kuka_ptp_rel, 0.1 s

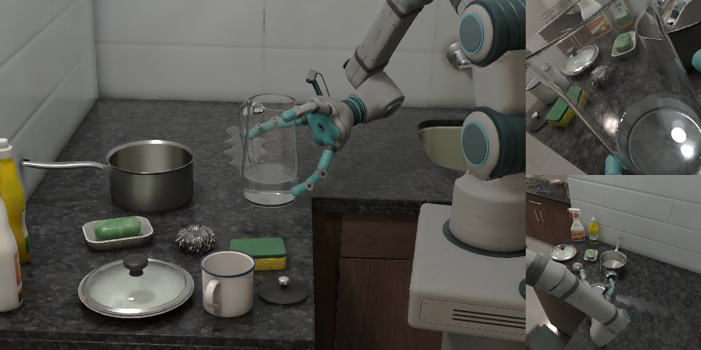R joints 56 17 29 95 72 91 8, 440 -183 120, 65 74 -19, 27 -45 -85, 172, tips 0 -96 179, 82 48 179, -82 48 179. Camera 135 1433 763, 19 -90 -39, -98 -21 2

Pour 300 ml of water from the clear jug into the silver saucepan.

PTP_REL {A1 -0.02, A2 -0.04, A3 -0.04, A4 0.00, A5 0.02, A6 0.01, A7 0.08}
GRIP(172.0)
SET_thumb({thumb_x 0.0, thumb_y 1.5, thumb_z 0.7})
